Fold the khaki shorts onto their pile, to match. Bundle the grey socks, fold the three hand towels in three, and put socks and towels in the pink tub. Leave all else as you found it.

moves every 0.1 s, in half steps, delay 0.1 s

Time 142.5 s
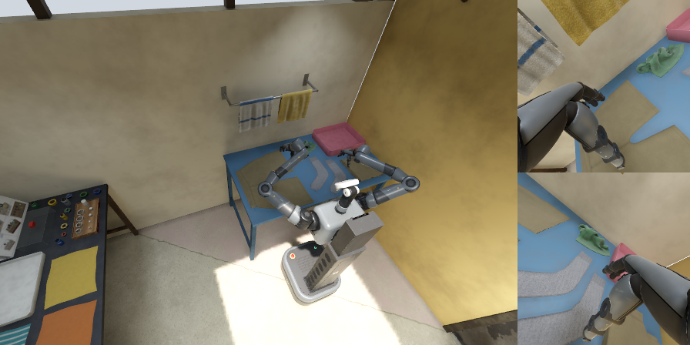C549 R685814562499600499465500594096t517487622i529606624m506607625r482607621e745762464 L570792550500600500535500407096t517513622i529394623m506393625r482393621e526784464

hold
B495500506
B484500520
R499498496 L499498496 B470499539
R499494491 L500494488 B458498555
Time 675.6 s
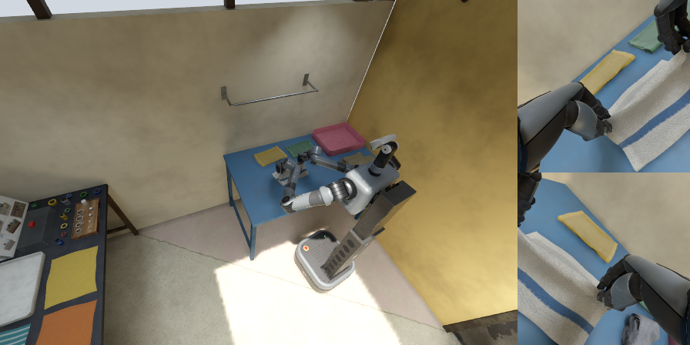C549 R607843580502600497441503581000t517544623i525559624m506558624r487553621e704808530 L564843553501600497541496409000t517463624i524447626m506446625r487452621e563791442

R491512515 L491510515497500499500
R486518523496500498500e483484518 L485516521496500498500
R483520528e484476530 L483522525496500498500
R483520528496500498500e483474528 L481524526496500498500
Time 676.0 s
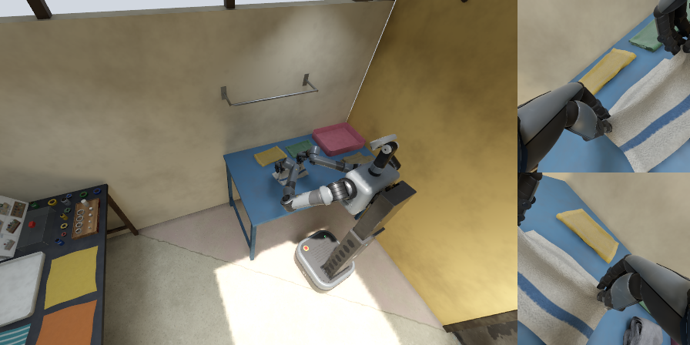C549 R605845583503600496441505581000t517544623i525559624m506558624r487553621e701806532 L562845556502600495541495409000t517463624i524447626m506446625r487452621e563791446

R484522527496500498500e477478520 L483522525496500498500
R483524525496500498500e472478516 L482522524496500501500
R482524524496500498500e473474520 L481524522494500499500
R482526524494500499500e473472520 L482526524496500498500
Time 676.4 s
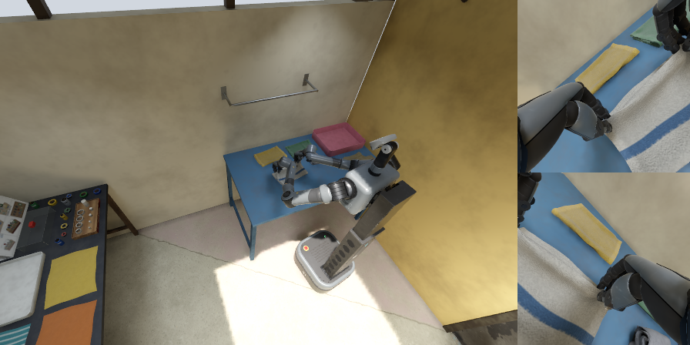C549 R601850589505600493441509580000t517544623i525559624m506558624r487553621e696801537 L558851561503600492541491409000t516463624i524447626m506446625r487452621e565791453

R486528526494502499500e468474514 L485528524496500498500
R489530524495502496500 L488528522494500499500
R490526518495500496500 L490526518494500499500
R493522512 L493522512496500498500
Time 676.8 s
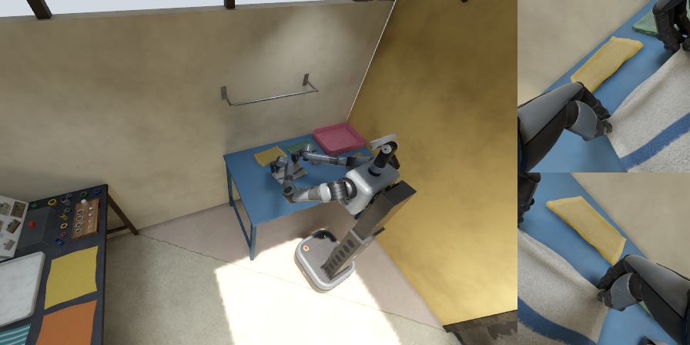C549 R597857594508599489442513580000t516544623i525559624m506558624r487553621e688795539 L555857567505599488541486410000t516463624i524447626m506446625r487452621e568791461

R497516507499500498500 L496514505
L498506501
hold
hold
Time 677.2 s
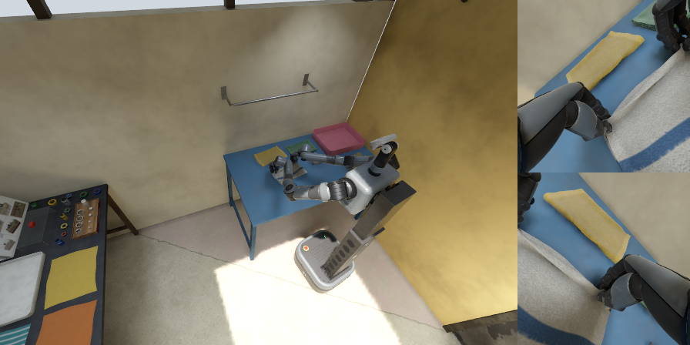C549 R596860596509599487442516580000t516544623i525559624m506558624r487553621e684793539 L554860568507599486541484410000t516463624i524447626m506446625r487452621e570791465

R501500502 L500500500
hold
hold
R499500503501500502500t506532481i498481491m500489495r500501500 L498500501501500502500t506462480i498525488m500511494r500498500
R498498504502500503500t503513493i499493497m500499498r499509501 L497500502504500502500t503481492i500505498m500499498r499491501
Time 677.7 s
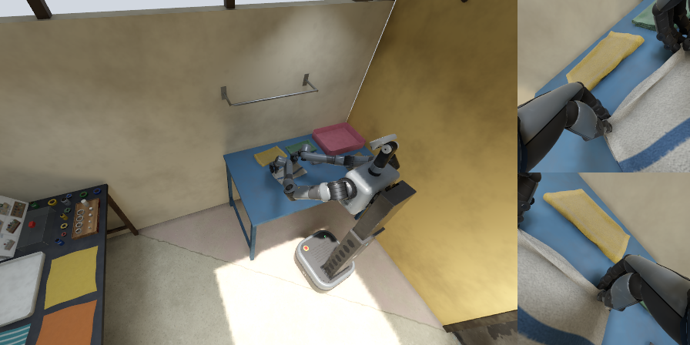C549 R596860596509599488442515580000t516544623i525559624m506558624r487553621e684793539 L554860568506599486541485410000t516463624i524447626m506446625r487452621e570791465

R498498504505500504500t501486500i501509500m500512500r499514500 L498500504504502502500t501508499i501487499m500487499r498481501
R498500504505500504500t500475501i501516500m500515500r498517500 L498498504504502502500t500520500i502479499m500482500r498479501
R501500504505500504500t500472502i502517501m500516501r499511499 L498498504506500501500t500523500i502479498m500482500r499486500
R498500504505500504500t500483501i501510500m500508500r499509500 L498500504506500501500t500515500i501486499r499490499
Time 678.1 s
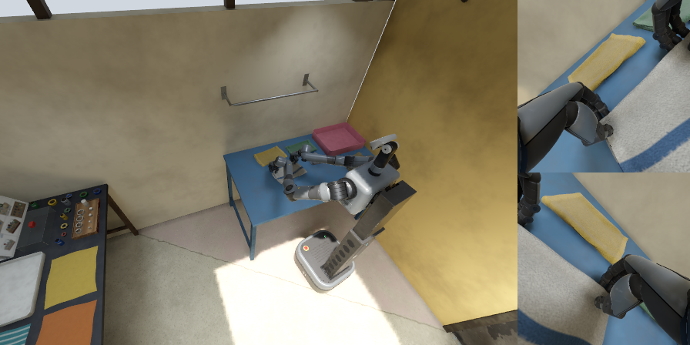C549 R596860597506599491441511580026t517528623i526570624m506570624r485569621e685794539 L553860569504599489540488409024t517473624i525432625m506432624r486433622e570791464

R497500502504500502500t500494500i500502500m500503500 L499500503505500504500t500505500i500496500r499494499
R498500504504500502500t500501500 L499500503505500504500t500499500m500499500
R498498504505500504500t500501500 L498500504506500501500t500499500
R498498504505500504500 L499498506506500501500i500501500r500499500
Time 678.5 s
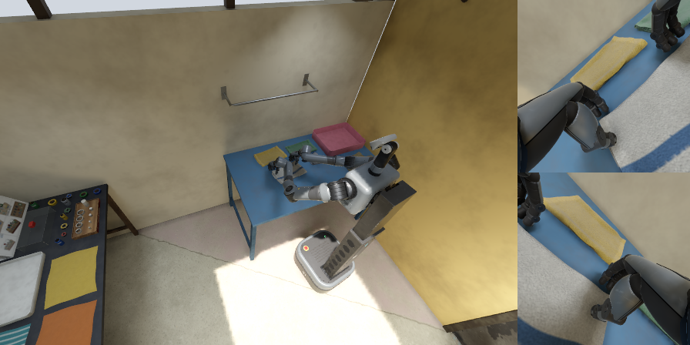C549 R595860598504600494441507581041t517518624i526575624m506575624r485575621e686794539 L552860570502600493540493409041t517482623i526424625m506424624r485425621e570792463

R498500504505500504500 L498498504506500501500
R501500504504500502500 L498500504507500503500
R499500503504500502500 L498500504
R498500504505500504500 L499500503504500502500
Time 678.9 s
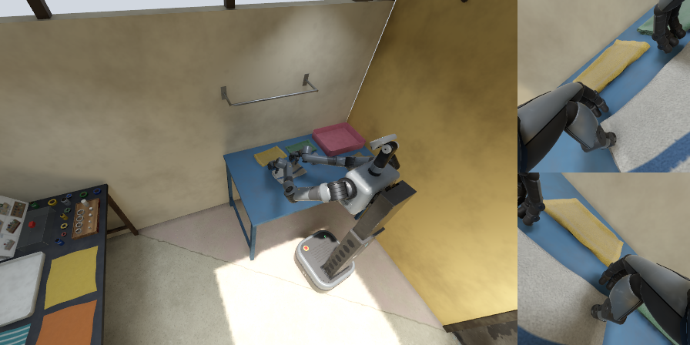C549 R595860599502600498441503581041t517518624i526575624m506575624r485575621e687795538 L552860571501600497541497409040t517482623i526425625m506425624r485425621e570793462

R498500504505500504500 L498498504507500503500
R498500504505500504500 L498500504507500503500
R498498504505500504500 L498500504504500502500
R498500504504500502500 L498500504504500502500
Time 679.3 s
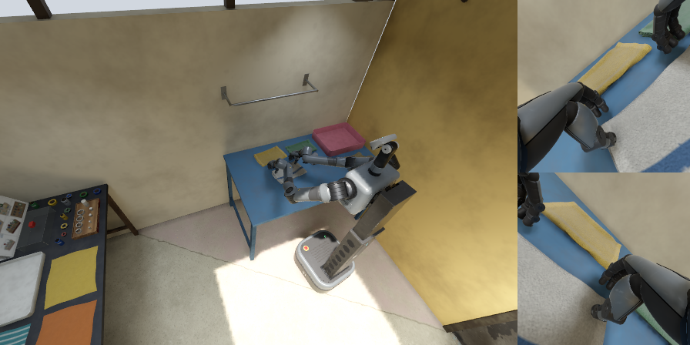C549 R594860600499600501441498581041t517518624i526575624m506575624r485575621e687796538 L551860572499600501541501409040t517482623i526425625m506425624r485425621e570793462

hold
hold
hold
R502488499 L502488499
R502476499 L502476499
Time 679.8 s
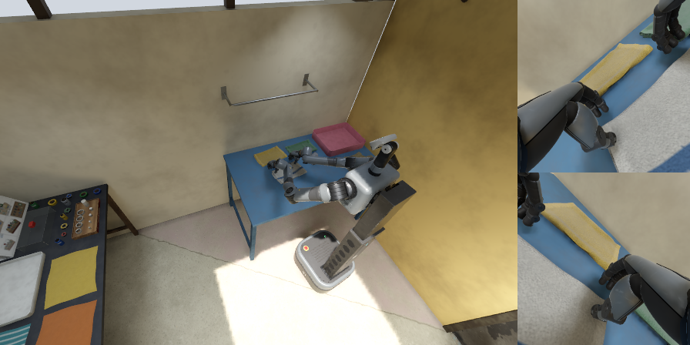C549 R593860601498600503441497581041t517518624i526575624m506575624r485575621e688796538 L551860573498600503541503409040t517482623i526425625m506425624r485425621e571794462

R502466496 L502466496
R506460491501500502500 L506460491502500499500e481488481
R511462481 L510462479503500501500
R516468470503500501500 L516468470
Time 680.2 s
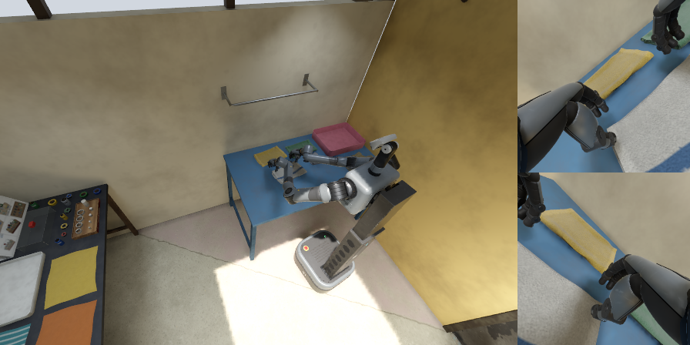C549 R594853600497600503441496581041t517518624i526575624m506575624r485575621e691797539 L551853572499600503541504409040t517482623i526425625m506425624r485425621e568792459

R518476469 L516476470
R515486476 L512484475
R508496487 L507494486500500500500
L502500496
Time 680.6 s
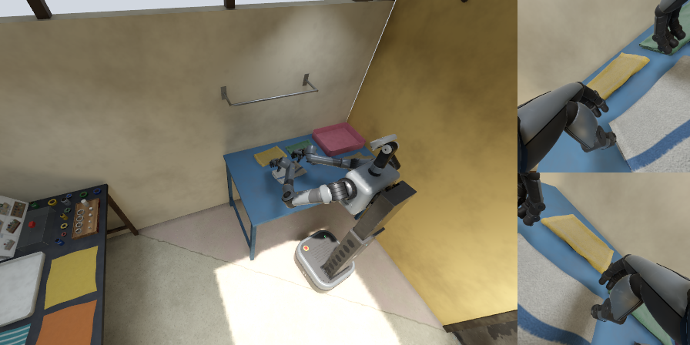C549 R598848594497600504441495581041t517518624i526575624m506575624r485575621e698800538 L555848566498600504541505409040t517482623i526425625m506425624r485425621e565792452

hold
R500500500
Rt500497500i500503500m500503500r500504500 L503500501t500503500i500497500m500497500r500497500
R503500493t500491500i501509500m500508500r499509500 L507500496t500509500i501491500m500491500r499491500
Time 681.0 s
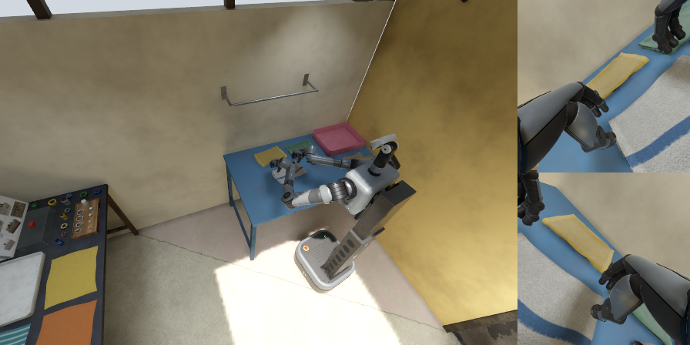C549 R598848593497600504441495581041t517518624i526575624m506575624r485575621e698801538 L555848565498600504541505409040t517482623i526425625m506425624r485425621e565792451

R505500490t500486500i501514500m500514500r499514500 L510500493500498500500t500514500i501486500m500486500r499486500
R506502484t500483500i502517500m500517500r498516500 L514502489t500517500i502483500m500483500r498483500
R509504480t500483500i501514500m500517500r499516499 L517504486500496500500t500517500i502484500m500484500r499483500
R510506479i501511500r499511499 L516506485r499489500
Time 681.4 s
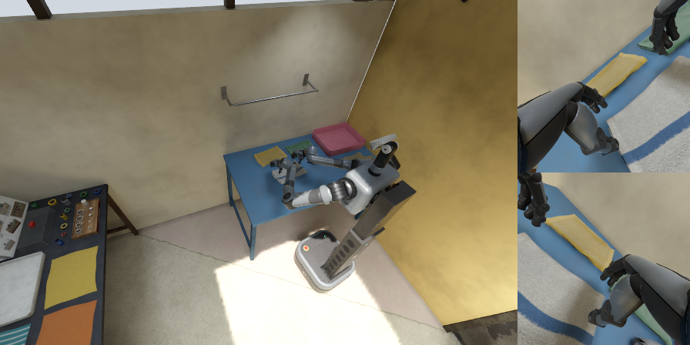C549 R599848591497600504441495581067t517505624i527589625m506589625r484589622e700802537 L557848564498600504541505409067t517495624i527411625m506411624r484411621e566793450

R509506480499500498500e513504498 L517508486499496498500
R506508484r500502500 L514508489
R506510487 L512510490498498501500
R506510487 L511512491498496501500
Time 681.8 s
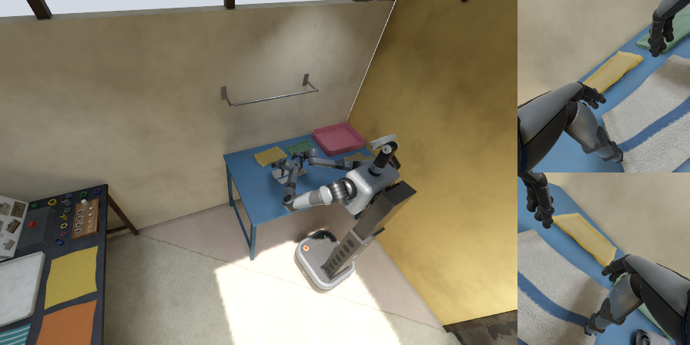C549 R601849587497600504441495581090t517494624i528600625m506600625r483600621e702803536 L561849561498600504544504410089t517506623i528401625m506401624r483400621e567795447

R505510490 L510512493
R503510493 L507512496499498498500
R502512496497500499500 L502512496499496498500
R501514497 L501514497
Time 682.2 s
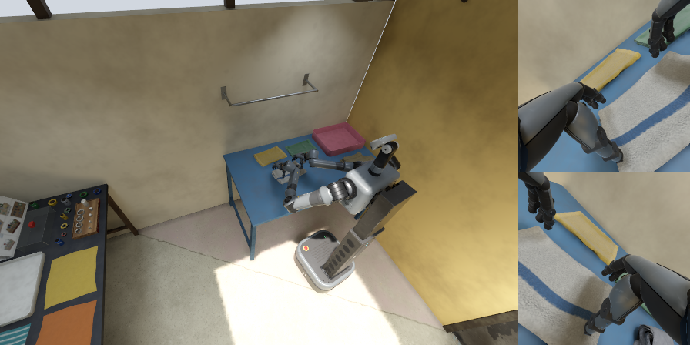C549 R602852585497600504441496581090t517494624i528600625m506600625r483600621e704805535 L563852560498600503546503411089t517506623i528401625m506401624r483400621e568796446

R500516500 L500516500
R500518500 L500516500
R500518500 L500516500
R500514500 L500516500
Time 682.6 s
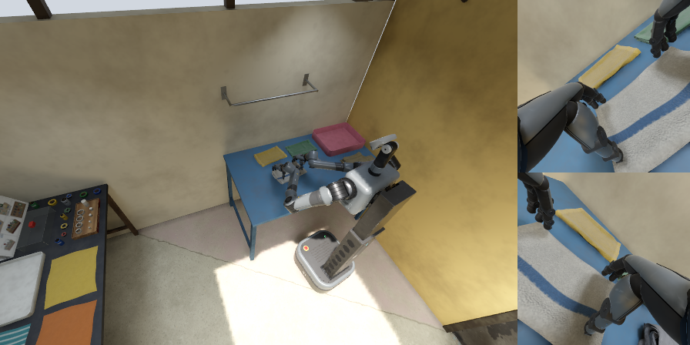C549 R602855585498600502441497581090t517494624i528600625m506600625r483600621e703805534 L563855559499600503547503412089t517506623i528401625m506401624r483400621e569798447

R500512500 L500512500
hold
hold
L500500500
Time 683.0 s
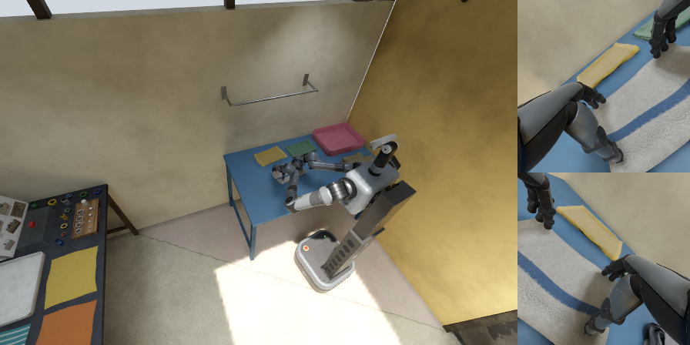C549 R602858585498600502441497581090t517494624i528600625m506600625r483600621e703805534 L563858559499600503547503412089t517506623i528401625m506401624r483400621e570798447

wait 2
R500502500 L500502500
R500506500 L502506499
R500512500 L502512499
R502514499 L500514500
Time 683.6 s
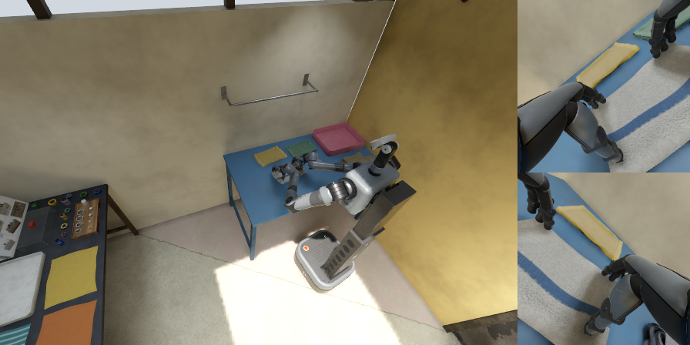C549 R602858585498600502441497581090t517494624i528600625m506600625r483600621e703805534 L563859559499600503547503412089t517506623i528401625m506401624r483400621e570799447

R502516499 L500514500
R500514500 L500514500
R500510500 L500512500
R500508500 L500508500
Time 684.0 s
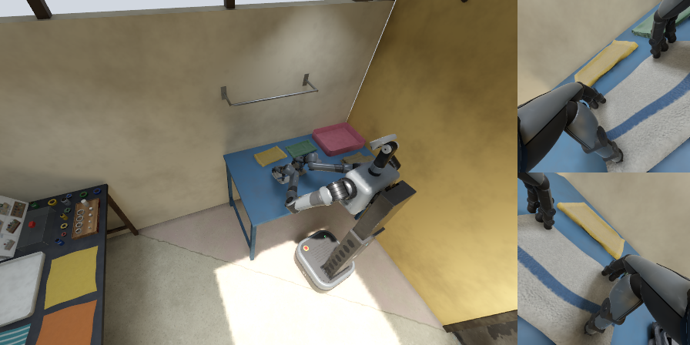C549 R602861585498600502441497581090t517494624i528600625m506600625r483600621e702806533 L563862559499600503547503412089t517507623i528401625m506401624r483400621e571800447

L500506500e496496501
R500504500
Lm500499501
hold
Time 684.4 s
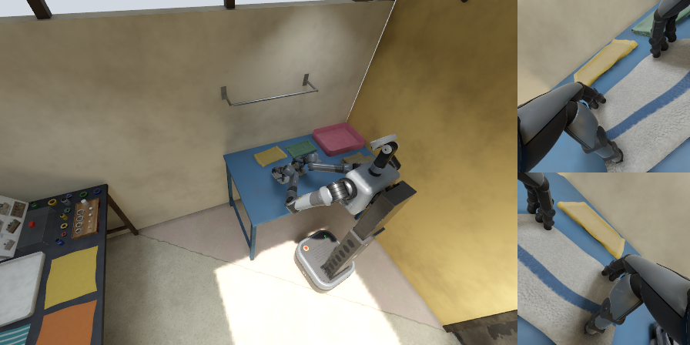C549 R602862585498600503441496581090t517494624i528600625m506600624r483600621e702806533 L563863559498600503547503412089t517507623i528401625m506401624r483400621e571799448

R500504500i500499500
R498504501499500498500 L499504498497500499500
R497506499495500496500 L500506500496500498500
L498506501
hold
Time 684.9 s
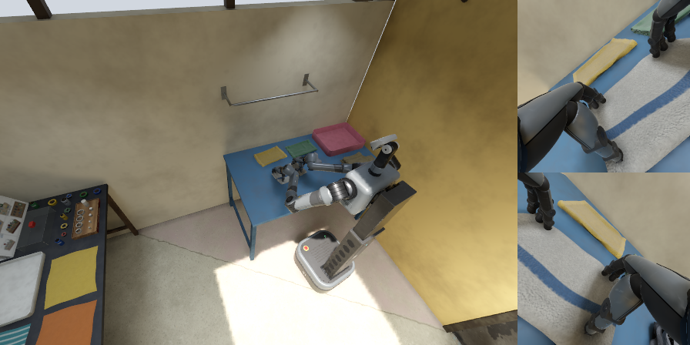C549 R601862585499600501441499581090t517494624i528600625m506600624r483600621e701805533 L563863559499600501547501412089t517506623i528400625m506400625r483400621e571799448

Li500499500
hold
Rt500503500i500496500m500497500r500497500 Lt500497501i500503500m500501500r500502500
Rt500505500i499494500m500495500r501494500 Lt500494501i500504500m500504500r500504500
Ri499494500m500494500 Lt500495500i500504500r500505500
Rt500505500i499493500m500494500r501494500 Li500505500m500504500r500505500
Rt500505500i499493500m500494500r501494500 Lt500497500i500505500m500504500r500505500
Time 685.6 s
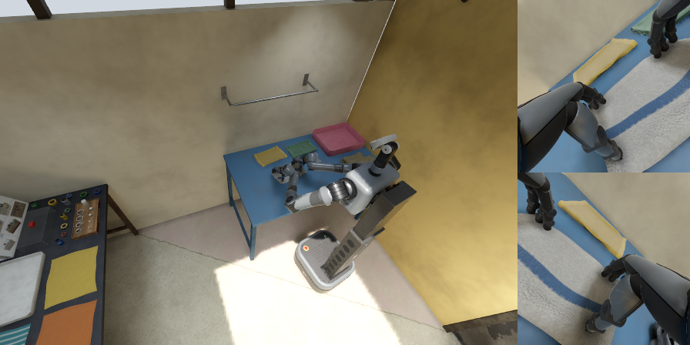C549 R601862584499600501441498581083t517497624i528595624m506596624r483595621e701805533 L563863559499600501547501412084t517503624i528403625m506402625r483403621e571799448

Rt500505500i499493500m500494500r501494500 Lt500495500i500505500m500504500r500505500
R503504501t500505500i499493500m500495500r501494500 Lt500494500i500505500m500505500r500505500
Rt500505500i499493501m500494501r501494500 L502504499i499505500m500505500r500505500
Rt500505500i499493501m500495501r500495500 Lt500494500i499506500m500505500r500505500
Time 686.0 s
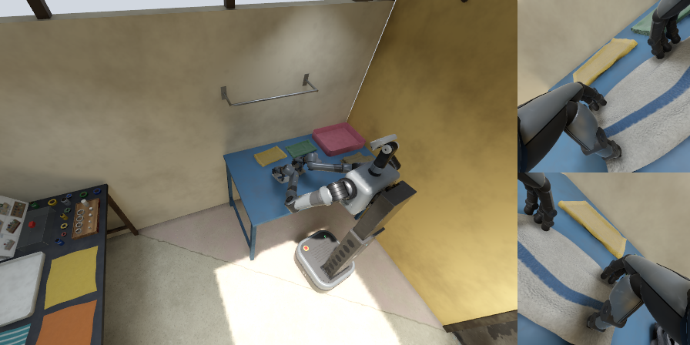C549 R601862584499600501441498581071t517502623i527589624m506590624r484588621e701805533 L563863559499600501547501412076t517500623i528408625m506406625r483409621e571799448

R503506501t500505500i499494500m500495500r500495500 Lt500494500i499506500m500505500r500505500
Rt500505500m500495500r500495500 Lt500494500i499506500m500505500r500505500
Rt500505500i500495500m500495500r500495500 Lt500494500i499506500m500505500r500505500
Rt500505500i500495500m500495500r500495500 Lt500494500i499506500m500505500r500505500
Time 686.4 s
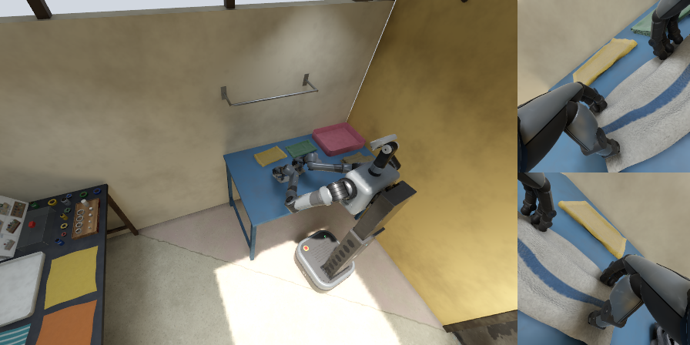C549 R601862584499600501441498581061t517507623i527583625m506585624r484582621e701805533 L563863559499600501547501412065t516495623i527414625m506412625r484415621e571799448

Rt500505500i500495500m500495500r500495500 Lt500494500i499505500m500505500r500505500
Rt500505500i500495500m500495500r500495500 Lt500494500i499505500m500505500r500505500
Rt500505500i500495500m500495500r500495500 L500506500497500499500i500505500m500505500r500505500
Rt500505500i500495500m500495500r500495500 Lt500495500i500505500m500505500r500505500
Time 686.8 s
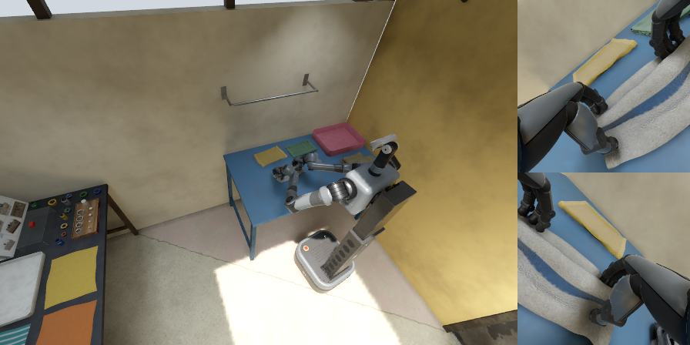C549 R601862584499600501441498581051t517512623i526579625m506579624r485577621e701805533 L563863559499600501547502412055t516489623i527419625m506417625r485421621e571799448

Rt500505500i500495500m500496500r500495500 Lt500495500i500505500m500505500r500505500
Rt500505500i500495500m500496500r500495500 L499504498i500505500m500505500r500505500
Rt500505500i500495500m500496500r500495500 Lt501496500i500505500m500505500r500505500
Rt500505500i500495500m500496500r500495500 Lt501495500i500505500m500505500r500505500
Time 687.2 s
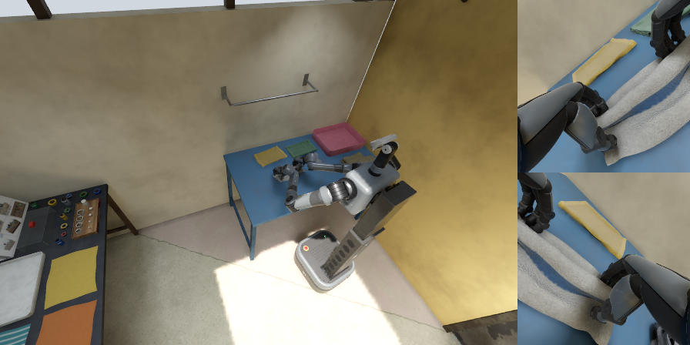C549 R601862584499600501441498581042t517516624i526575625m506575624r485571621e701805533 L563863560499600501547501412046t516485623i526424625m506422625r485427621e571799449

Rt500505500i499495500m500496501r500495500 Li500505500m500505500r500505500
Rt500505500i499494500m500496501r500495500 Lt500495500i500505500m500505500r500505500
R503506501t500505500i499494500m500496500r500495500 L496506498i499505500m500505500r500505500
Rt500505500i499493500m500494500r500495500 Lt500495500i499506500m500505500r500506500
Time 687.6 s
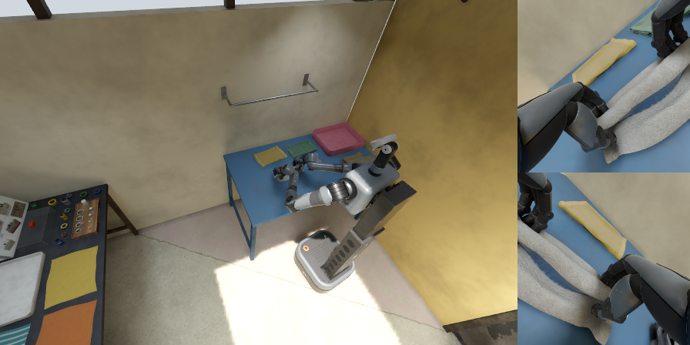C549 R601862584499600501441498581034t517520624i526571625m506570625r486565621e701805533 L563863560500600501547501412038t517482623i526428625m506427625r486432621e571799449

Rt500506500i499492500m500494500r500495500 Lt500495500i499506500m500505500r501506500
Rt500506500i499492499m500495500r500495500 L498506497t500495500i499506500m500506500r501506500
Rt500506500i499491499m500494500r500494500 Lt500494500i499507500m500506500r501506500
Rt500507500i499490499m500494500r501494500 Lt500494500i499508500m500506500r501506499
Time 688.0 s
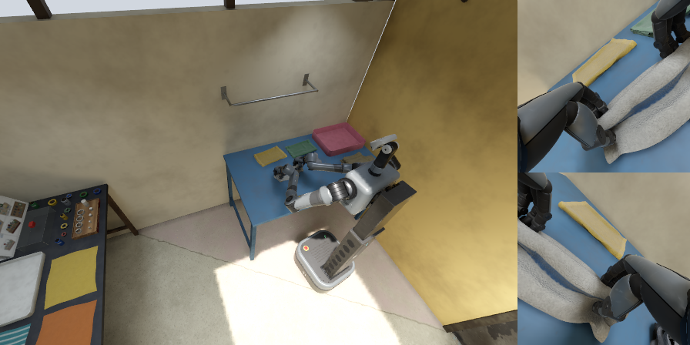C549 R601862584499600501441498581025t517524624i525565626m506565625r486560621e701805533 L563863560500600501547501412030t517479624i525433625m506432625r486439622e571799449

Rt500503499m500494499r501494499 Lt500493499i499508499m500506499r501507499
Ri500497499m500493499r501493499 Lt500493500i499509499m500506500r501506499
Rm500493499r501494499 Lt500493500i499509499m500506500r500506500
Rm500494499r501494500 Lt500498500i499509499m500506500r500505500
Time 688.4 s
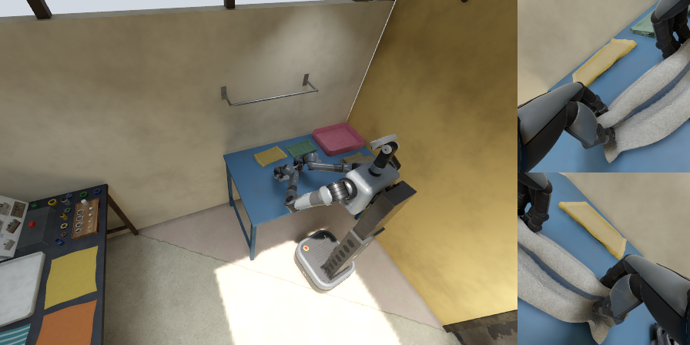C549 R601862584499600501441498581021t516524624i525561626m506560625r487554621e701805533 L563862560500600501547501412020t517476624i525439626m506437625r487446621e571799449

Rm500493499 Li500503499m500507499r501506500
Rt502519495i499489496m500495497r500501499 L498508497t500498499m500508499
Rt504534489i498480492m500491495r500501499 Lm500508499
Rt506544481i498475489m500488493 Li500502499m500505499r500502499
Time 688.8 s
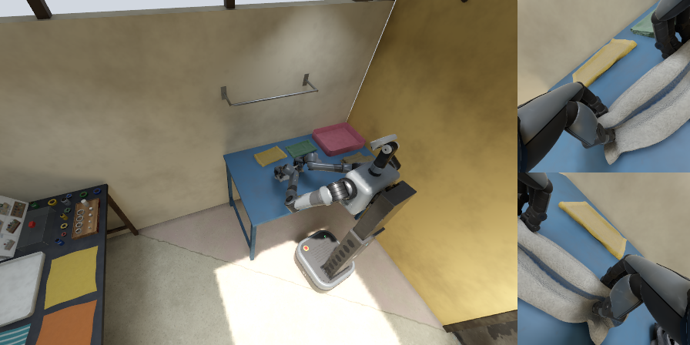C549 R601862584499600501441498581019t516524624i525560625m506557625r487550622e701805533 L563862560500600501547501412018t517477624i524442626m506442626r487450622e570799449

Rt506541482 Lt501479495i499512496m500506496r500500499
Ri498477490m500487494 Lt503464488i498520492m500510494
R505506504t506540481i498477489m500486493r501492496 Lt505455480i498525488m500513493
Rt507541481i498476489m500485493
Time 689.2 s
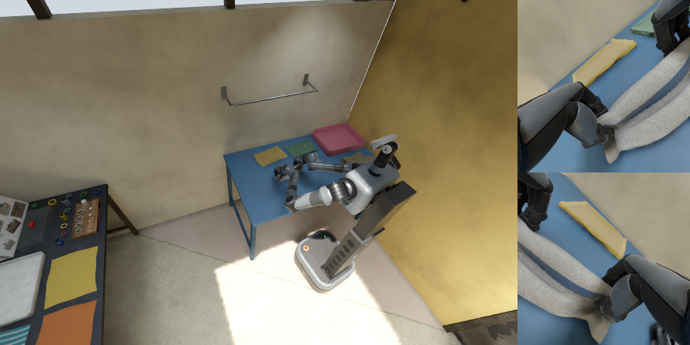C549 R601862584499600501441499581012t515529623i524557624m506558625r487554622e701805533 L563862560500600501547501412011t516473624i524445625m506445625r487450621e571799449

Lt506458480i498524488m500513493r500502499
Ri498475488m500484493r500494497 Li498525488m500514493r500503499
Rt507542480 Lt506458480m500515493
Ri498475488 Li498526488
Lt506457480m500516493
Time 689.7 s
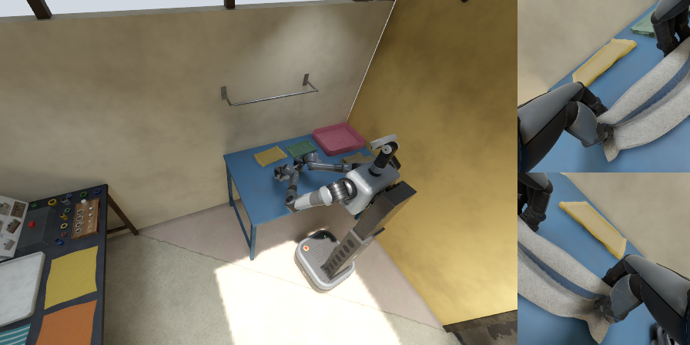C549 R601862584499600501441499581012t515529623i524556625m506557625r487552621e701805533 L563862560500600501547501412008t516471623i524446625m506445625r487450622e571799449

Ri498475488m500484493 Lt506457479i498527487m500516492
Rt507543480 Lt506456479i498527487m500516492
Ri498474488 Li498527487m500516492
Rm500483492 Li498527487
